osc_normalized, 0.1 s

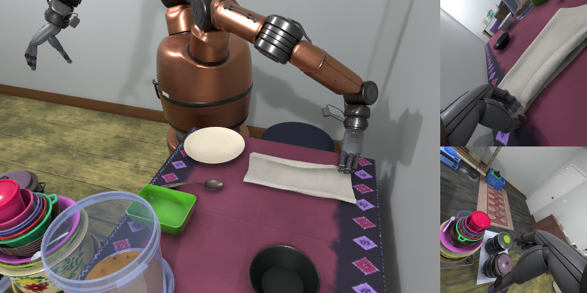R 538 109 273, 0 0 -100, 100 0 0, 81, tips 13 -10 103, 18 89 104, 3 90 105, -11 90 102. L -153 657 15, 0 -1 -100, -67 -75 1, 14, tips 13 -26 104, 17 -53 105, 4 -53 105, -10 -53 102. Camera 465 1132 617, -34 -73 -60, -90 44 -2

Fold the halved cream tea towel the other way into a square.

[0.000, 0.000, 0.000, 0.000, 0.000, 0.000, -1.00, 0.000, 0.000, 0.000, 0.000, 0.000, 0.000, 0.000, 0.000, 0.000, 0.000, 0.000, 0.000, -0.033, -0.037, 0.018, 0.000, 0.000, 0.000, 0.64, 0.000, 0.000, 0.000, 0.000, 0.000, 0.000, 0.000, 0.000, 0.000, 0.000, 0.000, 0.000]
